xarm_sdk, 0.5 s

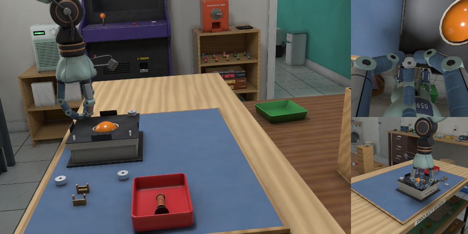R 392 95 85, 0 0 -100, -36 -93 -1, 16, tips 0 -16 146, 14 7 146, -15 7 146. Base. Camera 583 -799 388, 4 94 -35, 100 -7 -6
arm.set_servo_cartesian([392.1, 94.7, 84.8, -179.6, -0.2, -21.0])
arm.set_gripper_position(95)
arm.move_thumb(0.0, -15.7, 146.0)
arm.move_index(13.8, 7.5, 145.6)
arm.move_middle(-14.6, 7.3, 145.8)
base.move(0.0, 0.0, 0.0)

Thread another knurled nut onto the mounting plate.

arm.set_servo_cartesian([392.2, 94.5, 82.6, -179.6, -0.1, -61.5])
arm.set_gripper_position(8)
arm.move_thumb(0.0, -8.4, 143.0)
arm.move_index(3.6, 4.0, 140.9)
arm.move_middle(-4.1, 0.3, 140.2)
base.move(-0.1, -0.2, 0.0)
